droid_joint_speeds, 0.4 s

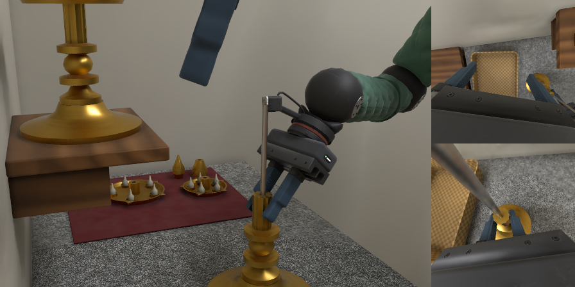R joints 11 33 -41 117 13 -62 28, 665 -102 912, 61 26 -74, 39 -92 0, 28. L joints 51 33 -51 109 42 -102 40, 803 142 1154, 35 5 -93, -19 -97 -13, 110. Torso joints 916. Base. Camera 876 545 1205, -20 -94 -27, -98 21 0

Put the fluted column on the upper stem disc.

[0.00, 0.01, 0.00, 0.02, 0.00, -0.01, 0.00, 0.65, 0.00, 0.00, 0.00, 0.00, 0.00, 0.00, 0.00, 0.00, 0.000, 0.000, 0.000, 0.000]
